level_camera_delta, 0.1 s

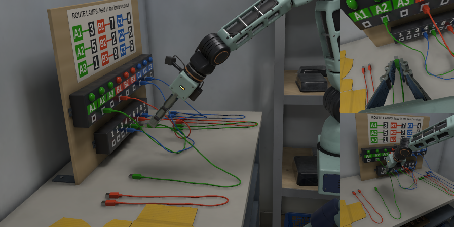R -72 398 1142, -64 74 18, 26 0 96, 14. Base. Camera 570, -2 32 95, 100 7 0

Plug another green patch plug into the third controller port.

R496488545500500500486 B500500500
